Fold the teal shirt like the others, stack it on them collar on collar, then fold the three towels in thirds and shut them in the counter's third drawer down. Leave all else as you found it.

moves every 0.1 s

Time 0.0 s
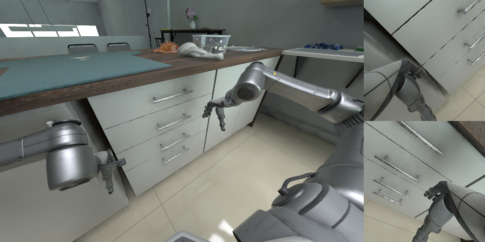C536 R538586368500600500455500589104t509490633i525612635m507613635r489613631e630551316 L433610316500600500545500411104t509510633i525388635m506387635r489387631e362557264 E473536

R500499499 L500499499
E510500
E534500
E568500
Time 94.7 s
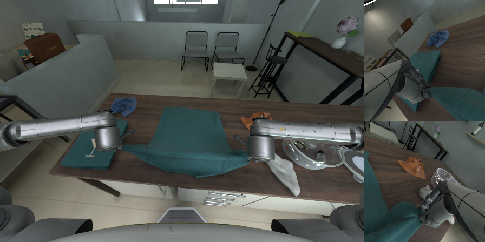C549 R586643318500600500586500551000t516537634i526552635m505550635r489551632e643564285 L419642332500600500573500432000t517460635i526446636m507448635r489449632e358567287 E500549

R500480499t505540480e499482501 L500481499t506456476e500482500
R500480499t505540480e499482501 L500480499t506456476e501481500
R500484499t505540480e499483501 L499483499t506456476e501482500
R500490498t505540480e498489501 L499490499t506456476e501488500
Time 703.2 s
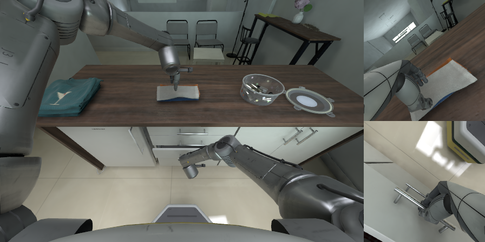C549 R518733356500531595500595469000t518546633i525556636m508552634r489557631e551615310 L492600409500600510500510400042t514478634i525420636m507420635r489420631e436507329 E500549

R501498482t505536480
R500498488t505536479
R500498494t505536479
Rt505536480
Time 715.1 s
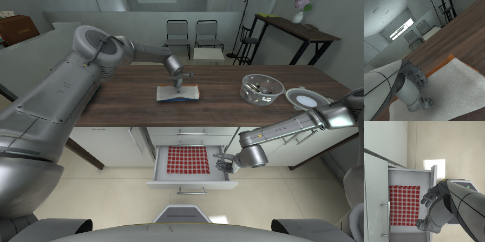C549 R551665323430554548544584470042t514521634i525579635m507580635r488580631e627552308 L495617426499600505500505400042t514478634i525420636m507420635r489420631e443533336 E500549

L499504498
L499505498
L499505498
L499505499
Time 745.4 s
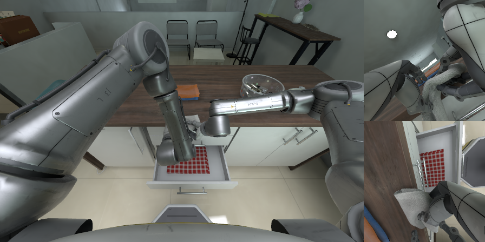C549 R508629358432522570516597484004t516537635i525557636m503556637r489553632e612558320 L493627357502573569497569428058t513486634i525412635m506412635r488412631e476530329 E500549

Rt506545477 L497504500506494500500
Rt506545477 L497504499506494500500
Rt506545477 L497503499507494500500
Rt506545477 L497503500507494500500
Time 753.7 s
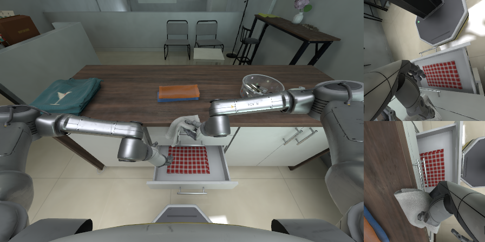C549 R508629358432522570516597484004t516537635i525557636m503556637r489553632e612558320 L473649327509561578436443552084t511499634i525399635m507399635r488399631e376572308 E500549

Rt506545477 L506506500507489487500
Rt506545477 L506506499507489487500
Rt506545477 L506505499506489488500e492541467
Rt506545477 L507505499506490488500e494543463
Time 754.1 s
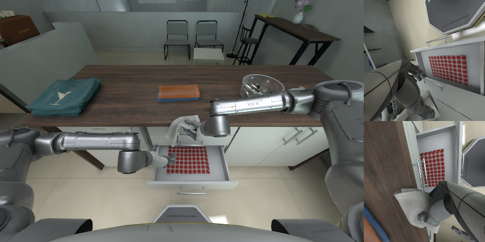C549 R508629358432522570516597484004t516537635i525557636m503556637r489553632e612558320 L475651328507554584421452537084t511499634i525399635m507399635r488399631e372587296 E500549

Rt506545477 L508505499506491489500e496557446
Rt506545477 L508505499506491489500e503575420
Rt506545477 L506505500507490488500e516582401
Rt506545477 L501504500506491491500e521561416
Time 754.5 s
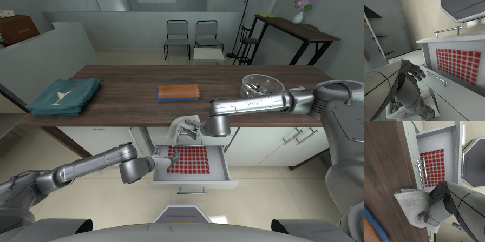C549 R508629358432522570516597484004t516537635i525557636m503556637r489553632e612558320 L479653329503546589408466520084t511499634i525399635m507399635r488399631e374615266 E500549

Rt506545477 L498503500504495496500e514529455
Rt506545477
Rt506545477
Rt506545477
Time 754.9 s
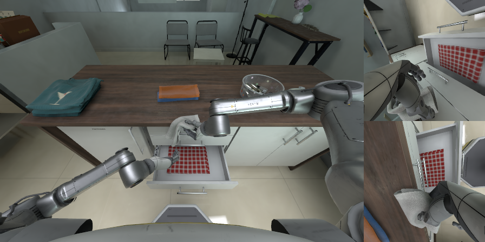C549 R508629358432522570516597484004t516537635i525557636m503556637r489553632e612558320 L478654329500543590406469515084t511499634i525399635m507399635r488399631e377622255 E500549

Rt506545477 L501499498
Rt506545477
Rt506545477 L502499498
Rt506545477 L502499498
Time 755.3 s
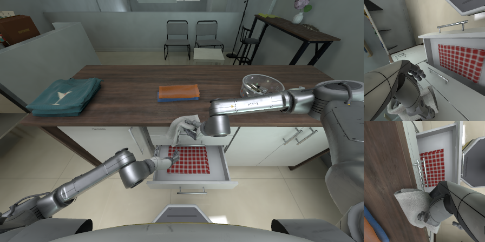C549 R508629358432522570516597484004t516537635i525557636m503556637r489553632e612558320 L478654329500543590406469515084t511499634i525399635m507399635r488399631e377623255 E500549

Rt506545477
Rt506545477
Rt506545477
Rt506545477
Rt506545477
Rt506545477
Rt506545477
Rt506545477 L503499500501499500500t500497500i500503500m500502500r500501500e506506495
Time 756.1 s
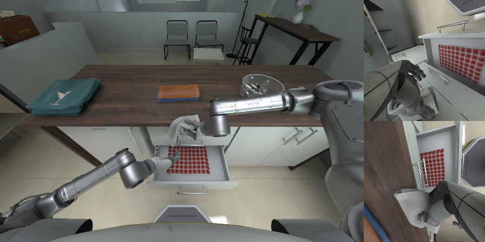C549 R508629358432522570516597484004t516537635i525557636m503556637r489553632e612558320 L479654329500543590406469515084t511499634i525399635m507399635r488399631e377623255 E500549

Rt506545477 L512497504505496498500t500498500i500502500m500501500r500505500e537535460
Rt506545477 L519496509509492497500t500490501i500506501m500503501e578558422
R501499498t506545477 L520497511512489497500t500498500i500503500m500502500r501500500e605556409
Rt506545477 L520497512513488497500t500497500i500503500r500501500e612536421
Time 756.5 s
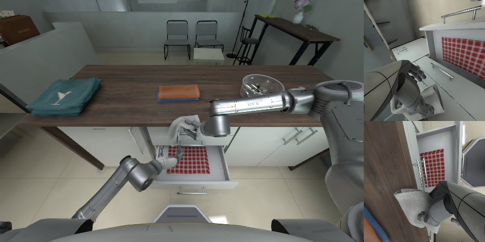C549 R508629358432522570516597484004t516537635i525557636m503556637r489553632e612558320 L485652332493534594404472503073t511493634i525404636m506402635r488403631e404641230 E500549

Rt506545477 L520498513513488497500t500490500i500506500m500504500r500501500e605518440
Rt506545477 L519498513512489497500t500501500i500499500m500501500e588505460
Rt506545477 L511500515507493498500e552501487
Rt506545477 L501501517
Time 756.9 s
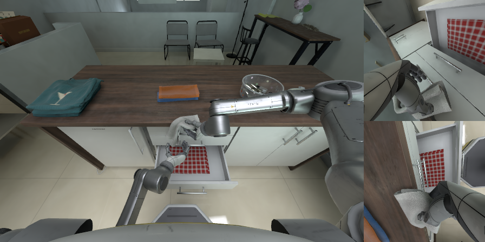C549 R508629358432522570515598484004t516537635i525557636m503556637r489553632e611558321 L491652339481521596404476486071t512492634i525405635m506404635r488403631e438646213 E500549

Rt506545477 L497501519
Rt506545477 L496501519501500500500
Rt506545477 L496501519
Rt506545477 L496501519
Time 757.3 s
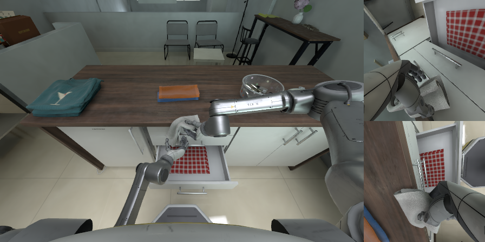C549 R508629358432522570516597484004t516537635i525557636m503556637r489553632e612558320 L490652347480520596404477485074t511494634i525404635m506403635r488403631e438647220 E500549

Rt506545477 L496502518
Rt506545477 L496502517
Rt506545477 L498500511
Rt506545477
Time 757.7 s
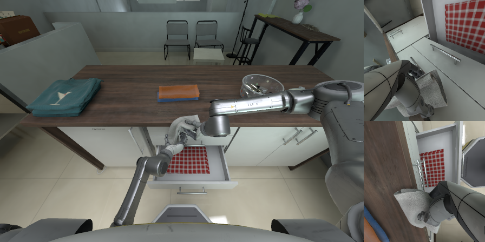C549 R508629358432522570516597484004t516537635i525557636m503556637r489553632e612558320 L489653354480520596404477485074t511494634i525404635m506403635r488403631e437648227 E500549

Rt506545477
Rt506545477
Rt506545477
Rt506545477
Rt506545477 L499500500
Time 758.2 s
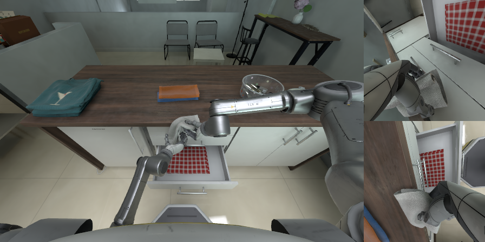C549 R508629358432522570516597484004t516537635i525557636m503556637r489553632e612558320 L489653354480520596404477485074t511494634i525404635m506403635r488403631e437648227 E500549

Rt506545477 L498500500
Rt506545477 Le496501504
Rt506545477
Rt506545477
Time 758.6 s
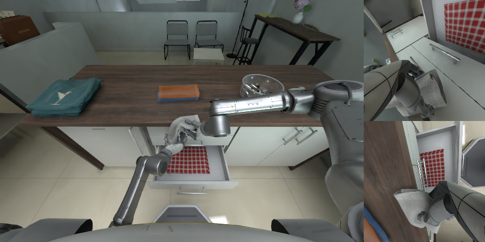C549 R508629358432522570516597484004t516537635i525557636m503556637r489553632e612558320 L488653354480520596404477485074t511494634i525404635m506403635r488403631e436648228 E500549

Rt506545477
Rt506545477
Rt506545477
Rt506545477
Rt506545477
Rt506545477
Rt506545477 Lt500499500i500502500m500502500r500501500
Rt506545477 L500499500t501496500i500505500m500505500r500505500
Rt506545477 Li500505500
Rt506545477 L500499501t501496500i500505500m500505500r500505500
Rt506545477 Lt501496500i500505500m500505500r500505500
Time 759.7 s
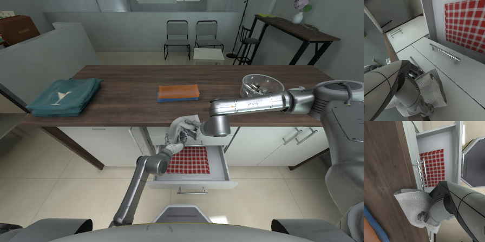C549 R508629358432522570516597484004t516537635i525557636m503556637r489553632e612558320 L488653355480520596404477485065t512490634i525409635m506409635r488408631e436648228 E500549

Rt506545477 L501499500t501496500i500505500m500505500r500505500
Rt506545477 Lt501496500i500505500m500505500r500505500
Rt506545477 L500499500t501496500i500505500m500505500r500505500
Rt506545477 Lt501496500i500505500m500505500r500505500
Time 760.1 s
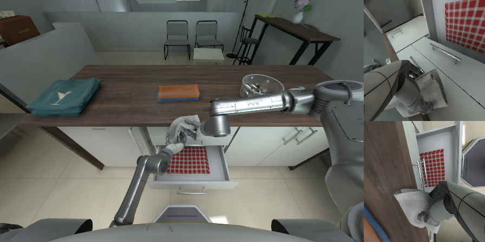C549 R508629358432522570516597484004t516537635i525557636m503556637r489553632e612558320 L489653355480520596404477485056t513486634i525415635m506414635r489414631e436648229 E500549

Rt506545477 Lt501496500i500505500m500505500r500505500
Rt506545477 Lt501496500i500505500m500505500r500505500
Rt506545477 Lt501496500i500505500m500505500r500505500
Rt506545477 Lt501496500i500505500m500505500r500505500
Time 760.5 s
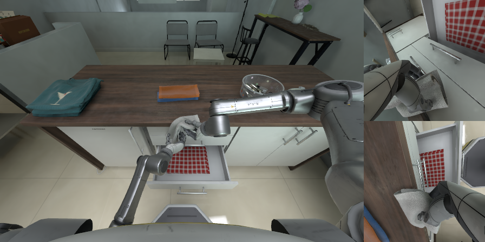C549 R508629358432522570516597484004t516537635i525557636m503556637r489553632e612558320 L489653355480520596404477485043t513481634i525422635m506421635r489421632e436648229 E500549

Rt506545477 Lt501496500i500505500m500505500r500505500
Rt506545477 Lt501496500i500505500m500505500r500506500
Rt506545477 Lt501496500i500505500m500505500r500506500
Rt506545477 Lt501496500i500505500m500505500r500506500
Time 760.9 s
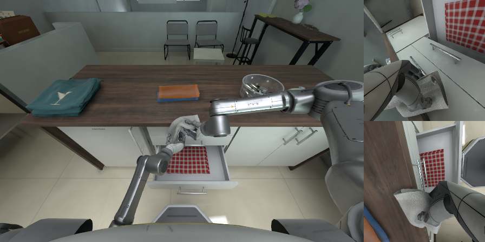C549 R508629358432522570516597484004t516537635i525557636m503556637r489553632e612558320 L489653355480520596404477485032t514476634i525428635m506428635r489428632e436648229 E500549

Rt506545477 Lt501496500i500505500m500505500r500506500
Rt506545477 Lt501496500i500505500m500505500r500506500
Rt506545477 Lt501496500i500505500m500505500r500506500
Rt506545477 Lt501496500i500505500m500505500r500506500
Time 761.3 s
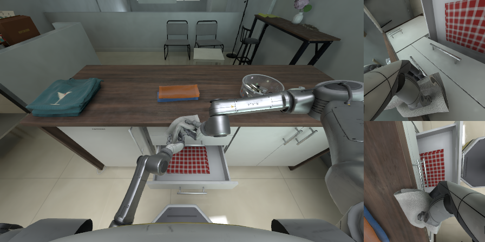C549 R508629358432522570516597484004t516537635i525557636m503556637r489553632e612558320 L489653355480520596404477485021t515471634i525435636m506434635r489435632e436648229 E500549

Rt506545477 Lt501496500i500505500m500505500r500506500
Rt506545477 Lt501496500i500505500m500505500r500506500
Rt506545477 Lt501496500i500506500m500505500r500506500
Rt506545477 Lt501496500i500506500m500505500r500506499
